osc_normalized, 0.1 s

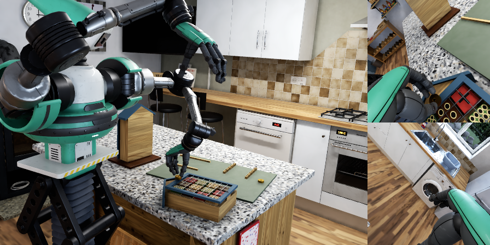R 431 7 525, 0 0 -100, 100 0 0, 96, tips 15 -12 123, 21 106 124, 4 106 125, -13 107 122, -28 104 102. L 226 307 111, 0 0 -100, 97 -25 0, 14, tips 15 -33 125, 24 -61 125, 7 -63 125, -10 -40 66, -22 -39 59. Base. Camera 797 -815 608, -43 87 -23, 89 45 5

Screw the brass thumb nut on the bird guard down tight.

[0.000, 0.000, 0.000, 0.000, 0.000, 0.000, -1.00, 0.000, 0.000, 0.000, 0.000, 0.000, 0.000, 0.000, 0.000, 0.000, 0.000, 0.000, 0.000, 0.000, 0.000, 0.000, -0.003, 0.000, -0.001, 0.002, 0.000, 0.301, 0.70, 0.000, 0.000, 0.000, 0.000, 0.000, 0.000, 0.000, 0.000, 0.000, 0.000, 0.000, 0.000, 0.000, 0.000, 0.000, 0.000, 0.000, 0.000]
